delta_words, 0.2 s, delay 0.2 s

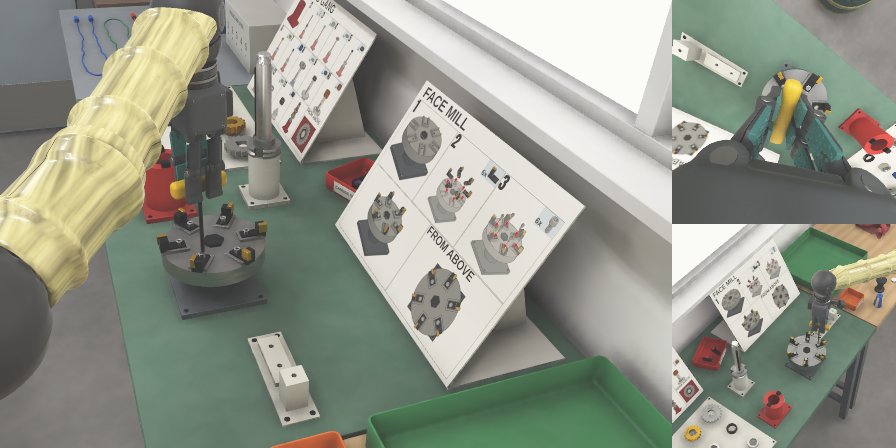R -161 486 845, 0 100 1, -60 0 80, 17. Camera 700, 3 54 84, 100 -5 0

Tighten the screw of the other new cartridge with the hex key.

R down 7 ccw 2 close 16
